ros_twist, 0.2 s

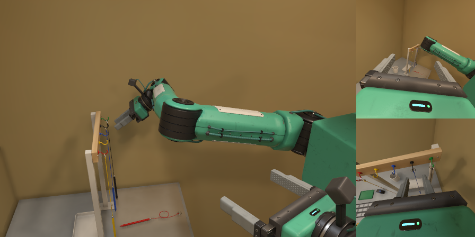R 561 -683 1310, 80 -16 -59, -20 -98 -1, 36. L 467 63 1541, 28 -96 -7, -96 -28 -1, 110. Camera 731 417 1895, -31 -83 -46, -94 35 0

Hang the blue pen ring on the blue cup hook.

right_twist: {linear: {x: 0.015, y: 0.000, z: -0.013}, angular: {x: 0.00, y: -0.02, z: 0.03}}
right_gripper: {position: 0.033}
left_twist: {linear: {x: 0.000, y: 0.000, z: 0.000}, angular: {x: 0.00, y: 0.00, z: 0.00}}
left_gripper: {position: 0.110}
